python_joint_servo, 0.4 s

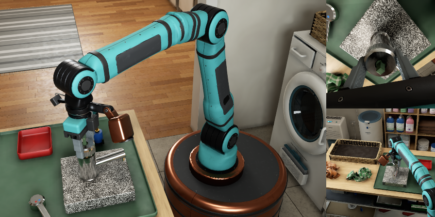R joints -14 11 82 0 87 -115, 748 173 1004, -1 0 -100, -78 -63 0, 53. Camera 1025 987 1712, -46 -69 -57, -83 55 1
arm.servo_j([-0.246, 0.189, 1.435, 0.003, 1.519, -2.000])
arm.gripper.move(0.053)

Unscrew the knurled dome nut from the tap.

arm.servo_j([-0.247, 0.187, 1.433, -0.003, 1.518, -1.116])
arm.gripper.move(0.065)
